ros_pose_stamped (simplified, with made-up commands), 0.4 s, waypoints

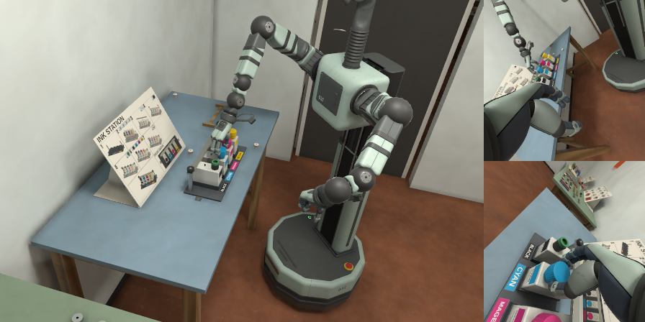R 548 -54 945, -1 0 -100, 87 49 -1, 32, tips 12 16 104, 20 61 105, 5 60 105, -9 35 48. L 454 429 1011, 0 0 -100, 0 100 0, 39, tips 13 -14 105, 20 -65 105, 5 -65 105, -8 -34 56. Base. Camera 1071 1144 1864, -37 -72 -59, -91 41 7
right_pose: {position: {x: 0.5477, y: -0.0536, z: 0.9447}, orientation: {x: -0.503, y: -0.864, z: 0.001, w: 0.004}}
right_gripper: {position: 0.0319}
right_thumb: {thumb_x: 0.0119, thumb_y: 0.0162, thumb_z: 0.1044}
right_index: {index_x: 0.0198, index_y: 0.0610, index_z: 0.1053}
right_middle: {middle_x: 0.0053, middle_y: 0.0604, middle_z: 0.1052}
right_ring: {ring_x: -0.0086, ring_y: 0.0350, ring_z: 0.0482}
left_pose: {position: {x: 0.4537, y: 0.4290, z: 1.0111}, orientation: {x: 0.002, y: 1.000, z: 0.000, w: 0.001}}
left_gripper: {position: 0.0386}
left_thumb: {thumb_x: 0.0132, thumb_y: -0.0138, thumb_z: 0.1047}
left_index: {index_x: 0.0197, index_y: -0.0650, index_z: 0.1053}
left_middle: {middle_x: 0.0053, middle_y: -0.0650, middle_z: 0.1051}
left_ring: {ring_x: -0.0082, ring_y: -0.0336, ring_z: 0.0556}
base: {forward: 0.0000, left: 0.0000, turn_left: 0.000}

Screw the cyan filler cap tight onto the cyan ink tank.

right_pose: {position: {x: 0.5487, y: -0.0528, z: 0.9440}, orientation: {x: -0.804, y: -0.594, z: 0.002, w: 0.001}}
right_gripper: {position: 0.0162}
right_thumb: {thumb_x: 0.0152, thumb_y: 0.0361, thumb_z: 0.0993}
right_index: {index_x: 0.0190, index_y: 0.0512, index_z: 0.1032}
right_middle: {middle_x: 0.0046, middle_y: 0.0505, middle_z: 0.1024}
right_ring: {ring_x: -0.0086, ring_y: 0.0352, ring_z: 0.0475}
left_pose: {position: {x: 0.4537, y: 0.4294, z: 1.0109}, orientation: {x: 0.002, y: 1.000, z: 0.001, w: 0.001}}
left_gripper: {position: 0.0382}
left_thumb: {thumb_x: 0.0134, thumb_y: -0.0137, thumb_z: 0.1046}
left_index: {index_x: 0.0197, index_y: -0.0655, index_z: 0.1053}
left_middle: {middle_x: 0.0051, middle_y: -0.0651, middle_z: 0.1052}
left_ring: {ring_x: -0.0082, ring_y: -0.0336, ring_z: 0.0557}
